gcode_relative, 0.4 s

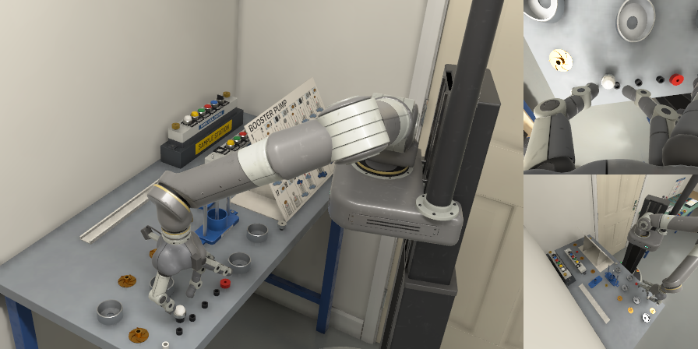R 459 300 931, -2 -4 -100, -49 -87 5, 38, tips 0 -32 176, 30 124 157, 0 29 178, -30 123 159. Base. Camera 139 1292 1903, 13 -84 -53, -98 -19 6

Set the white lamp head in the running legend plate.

G91 G1 X-0.5 Y0.3 Z-3.0 A0.0 B0.0 C0.0 S38.5
